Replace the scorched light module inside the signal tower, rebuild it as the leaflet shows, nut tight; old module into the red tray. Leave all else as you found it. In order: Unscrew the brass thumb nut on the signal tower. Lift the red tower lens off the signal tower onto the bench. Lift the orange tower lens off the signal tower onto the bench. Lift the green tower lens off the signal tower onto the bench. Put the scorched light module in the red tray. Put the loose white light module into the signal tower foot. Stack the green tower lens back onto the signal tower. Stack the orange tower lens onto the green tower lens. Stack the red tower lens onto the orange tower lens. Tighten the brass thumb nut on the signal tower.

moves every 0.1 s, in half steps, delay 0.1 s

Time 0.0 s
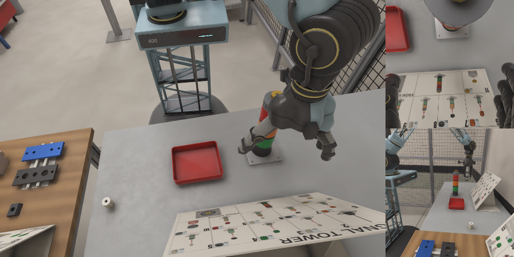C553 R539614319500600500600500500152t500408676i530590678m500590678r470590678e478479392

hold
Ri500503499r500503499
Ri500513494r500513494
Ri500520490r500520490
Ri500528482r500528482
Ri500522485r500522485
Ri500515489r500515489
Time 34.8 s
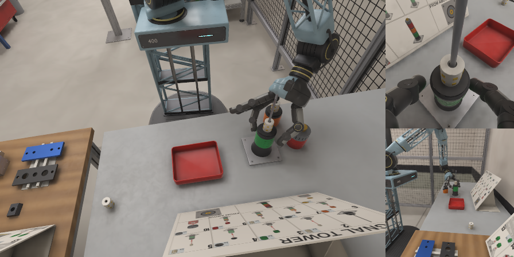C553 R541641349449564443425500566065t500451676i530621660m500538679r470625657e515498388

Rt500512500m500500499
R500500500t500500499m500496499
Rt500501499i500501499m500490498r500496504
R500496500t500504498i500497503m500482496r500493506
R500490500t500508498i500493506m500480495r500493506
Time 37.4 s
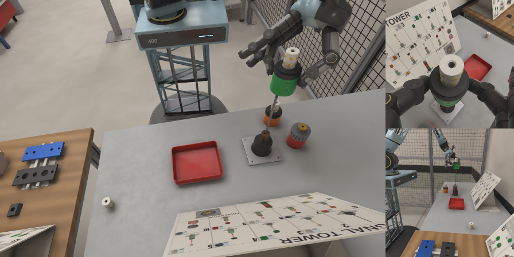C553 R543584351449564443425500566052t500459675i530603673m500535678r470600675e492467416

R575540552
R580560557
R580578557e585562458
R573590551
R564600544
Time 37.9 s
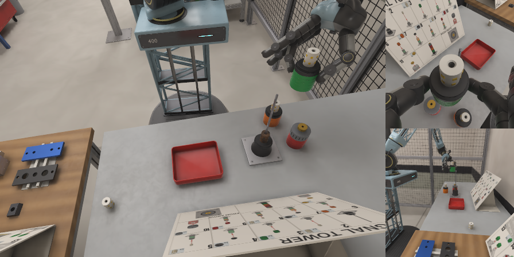C553 R562596363449564443425500566052t500459675i530603673m500535678r470600675e509477410

R558606543
R555610541
R549612536
R546614531e576588479
R542614531e569590482
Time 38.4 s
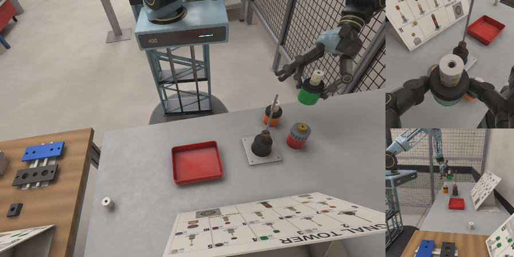C553 R577623374448564443426500567052t500459675i530603673m500535678r470600675e531497403

R535608525e563586487
R526598518
R514580512
R505562505
R500540502
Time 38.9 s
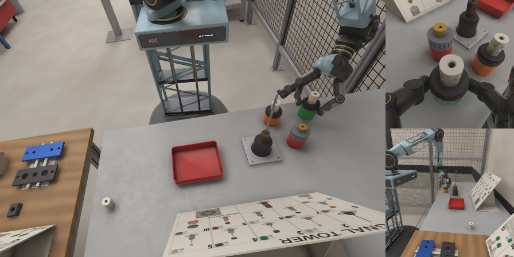C553 R585649379448564443425500567052t500459675i530603673m500535678r470600675e547518400

R498524500
R500512500
R500504500
hold
hold
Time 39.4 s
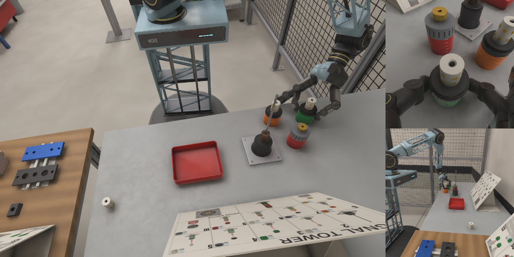C553 R585655379449564442425500566052t500459675i530603673m500535678r470600675e549522400

R500502500t500505500i500502499m500490498
R500500500t500501500i500501500m500499500
Rt500499500m500501500
hold
Rt500499500i500499501m500501500
R502498502t500499500i500500501m500501500r500502499
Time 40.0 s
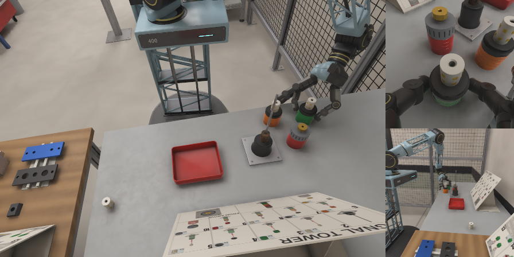C553 R585655379449564443425500566056t500458675i530604673m500537678r470600675e549522400

R510492512t500495500i500503498m500506500r500505497
R519482523t500490500i500511492m500511500r500514491
R522468532t500488500i500516488m500513500r500514491
R514454528t500487500m500512499r500515490e494476513
R489440506502500502500t500488500i500512491m500511499r500513490
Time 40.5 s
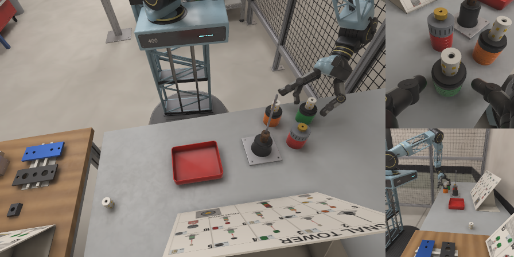C553 R589651384449564443425500566076t500448676i530610669m500548678r470613667e550520402

R462430482t500493500i500507495m500508500r500509492
R437424462503500505500t500497500i500505496r500506495
R420426452i500505496r500503497
R409438444503502505500i500506494
R406450441503502505500i500506495e418440478
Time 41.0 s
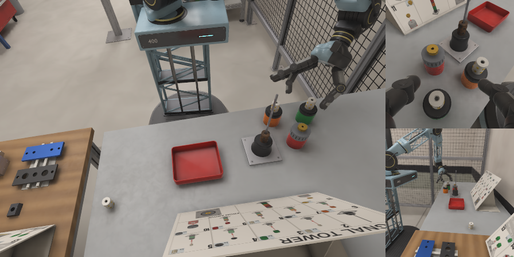C553 R576633377448564443425497566093t500440676i530620661m500557678r470624657e538505401

R409466444503502505500r500503497
R419480447i500505496
R439490462502500502500
R459494474502500502500i500502498
R478498487
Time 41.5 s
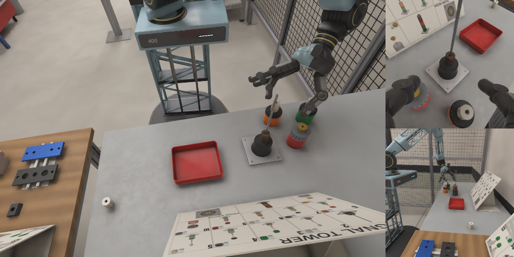C553 R555627365447565445425493566093t500441676i530625657m500557678r470622659e519492397

Rr500504496
hold
hold
R492510489t500503500m500497500r500503497
R481522477t500507500m500493500
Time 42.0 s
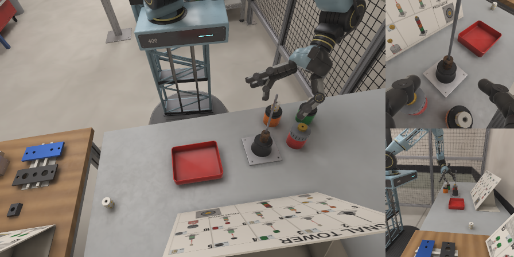C553 R554627364446564446425493566093t500441676i530625657m500557678r470622660e519493396

R467536463t500510500m500490500
R458544453t500510500m500489500
R453550448t500511500m500488500
R455548451500500500500t500511500m500488500e485528463
R466538460t500511500m500488500
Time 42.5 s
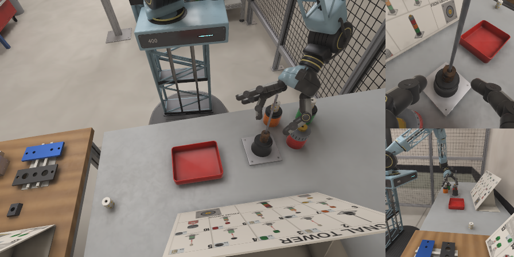C553 R545637354446564446425493566067t500453676i530625656m500543678r470621660e517497391

R476526474t500512500m500488500
R488512486t500512500m500488500
Rt500512500m500488500
Rt500512500m500488500
Rt500512500m500493500
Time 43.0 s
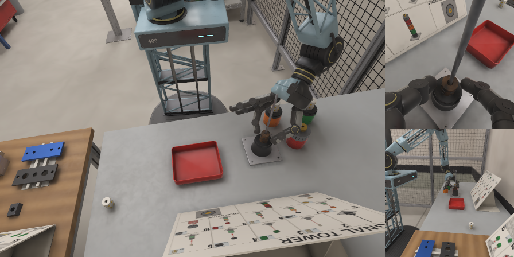C553 R541642349446564446425493566034t500469676i530625656m500526678r470621660e515500386

Rt500510500m500494500
Rt500505500m500499500
Rt500501499i500499501m500494498r500503497
Rt500503498i500495504m500488496r500501499
R500496500t500507497i500493506m500483494r500496503
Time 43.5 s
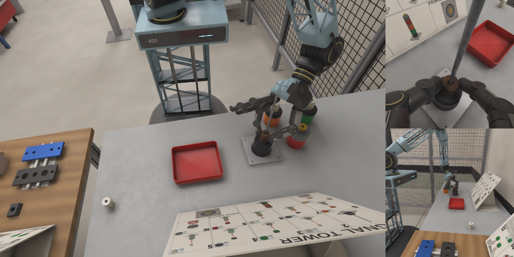C553 R541642349446564446425493566022t500476676i530625657m500521679r470621661e515500386

R500490500t500509497i500493506m500484494r500493505
R500480500t500510497i500492506m500484494r500493506
R500464500i500492506r500496503
R500438500i500492506r500498501
R500410500i500492505
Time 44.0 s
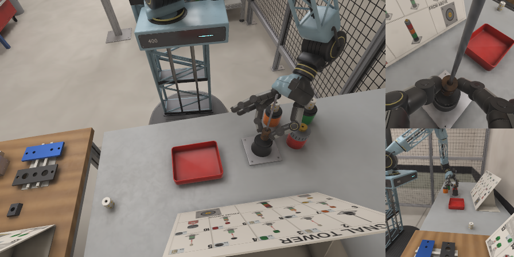C553 R541637349446564446425493566020t500477676i530613666m500520678r470610669e514497388

R500386500i500492505r500497502e450428547
R500374500i500492505r500495503e445424554
R500368500i500492505e444426560
R500370500
R500382500r500497501
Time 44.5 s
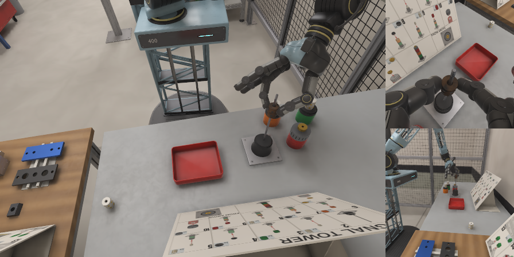C553 R541604349446564446425493566020t500477676i530601674m500520678r470604672e499476404

R500400500
R500426500r500497501
R500450500r500495502
R500474500
Rr500494502
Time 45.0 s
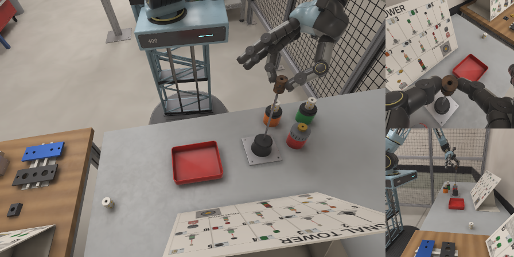C553 R541587349446564446425493566020t500477676i530599675m500520678r470599674e493469413

hold
hold
R481502503
R461508506
R432522508
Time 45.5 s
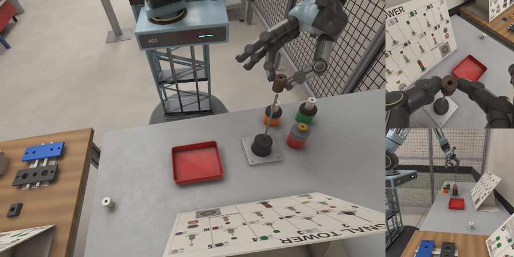C553 R539587349446564446425493566020t500477676i530599675m500520678r470594676e493468414

R413536503
R402558495
R401570489
R405582484e479516463
R408586478
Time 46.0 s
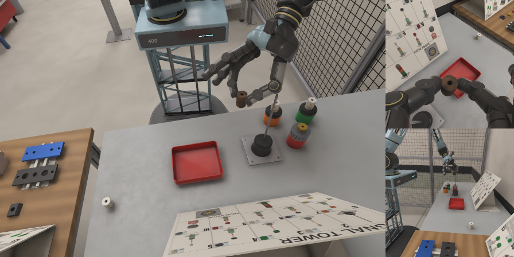C553 R516600349446564446425493566020t500477676i530599675m500520678r470594676e486466415

R413590475
R417592471
R421594472
R424596470
R433592474e492558422
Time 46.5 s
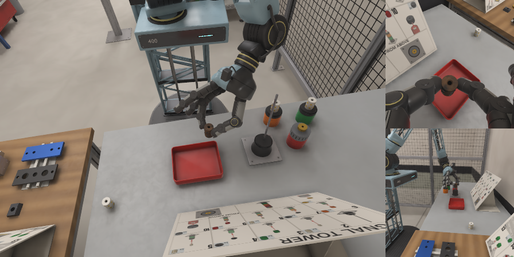C553 R495623342446564446425493566020t500477676i530599675m500520678r470594676e484474400

R449586478e493558428
R470568487e500550443
R489548494
R498524500
hold
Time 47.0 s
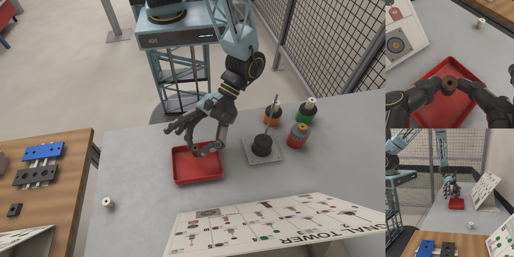C553 R485641338446564446425493566020t500477676i530599675m500520678r470594676e483487384

hold
hold
hold
R496518497
R495540495
R495562495
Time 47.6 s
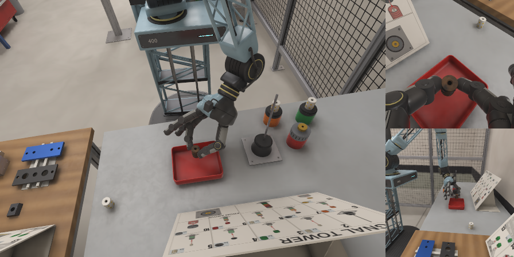C553 R485642338446564446425493566020t500477676i530599675m500520678r470594676e484489383

R498568498
R498556500e510552461
R500536500
R500514500
hold
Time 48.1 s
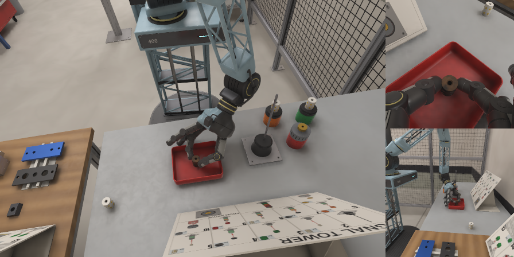C553 R484656337445564446425493566020t500477676i530599675m500520678r470594676e487501373

hold
hold
Rt500507498m500488496
R500498500t500502499m500496499
Rt500499500m500501500
hold
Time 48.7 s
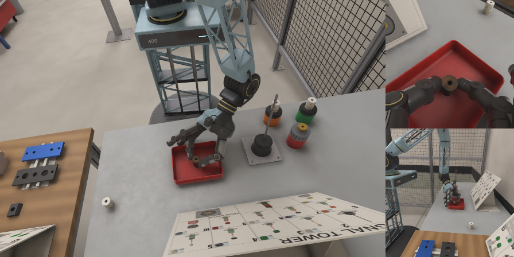C553 R485656337446564446425493566020t500476676i530599675m500520678r470594676e487502373

Rt500499500m500501500
R498496500t500499500
R498480500t500497500i500503498m500503500r500504498
R496462499t500493500i500510494m500508499r500512494
R485446494t500490500i500515491m500511499r500516491
R466444487t500488500i500518487m500512500r500521488
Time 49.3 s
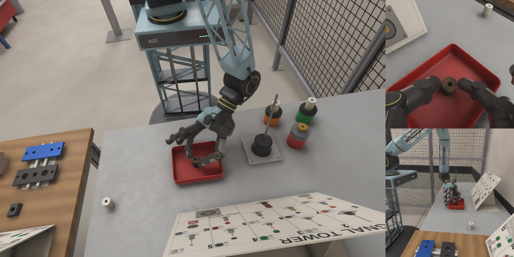C553 R484653337446564446425493566028t500473676i530602673m500524678r470598674e486498375

R433460472t500488500m500511500r500514491e446460522
R409484462t500489500i500506495m500510500r500511493e434478506
R390502453t500493500i500506495r500508494e430492496
R384506452e430498494
R382506452m500502500r500503497e430500494
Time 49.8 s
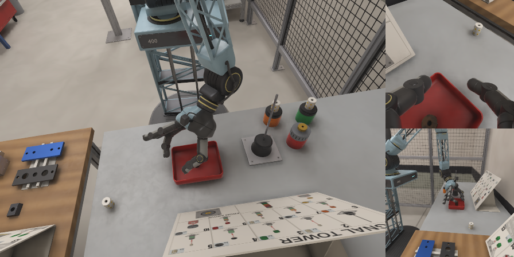C553 R467645330446564446425493566059t500458676i530616664m500540678r470621660e473490380

R382508450i500505496r500502498e428502493
R382508450i500505496e428506493
R382506452i500505496r500504496
R389506455i500504497
R403506459
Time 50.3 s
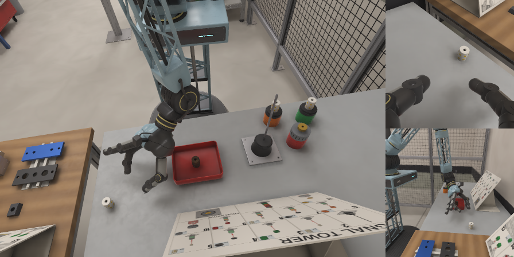C553 R437647318445564446426492566062t500456676i530622659m500542678r470622660e456491378

R428504469r500504496
R452502481r500503497
R477500490
hold
hold
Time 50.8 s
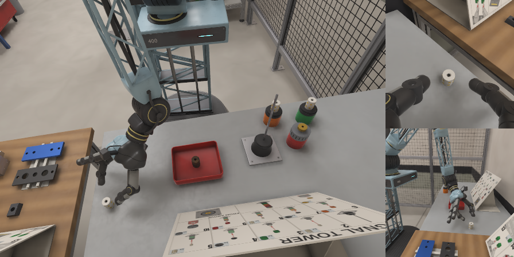C553 R420648311446564446425493566062t500456676i530624658m500542678r470621660e447492378

Rr500503497
hold
R495510495t500504500m500497500r500504496
R486528484t500507500m500493500e481528479
R479542477t500510500m500490500
R477546476t500512500m500488500
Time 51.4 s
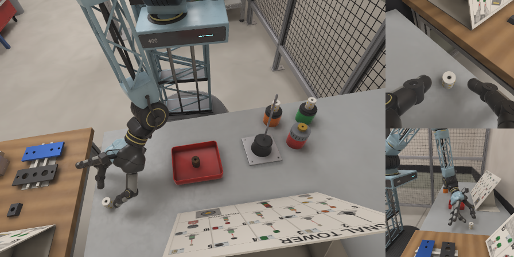C553 R418652309446564446425492566055t500460676i530624658m500538678r470620661e446495376

R485532481t500513500m500488500
R491516491t500513500m500488500
Rt500512500m500488500
Rt500503499i500500499m500496499r500504496
Rt500501500i500501499m500499500
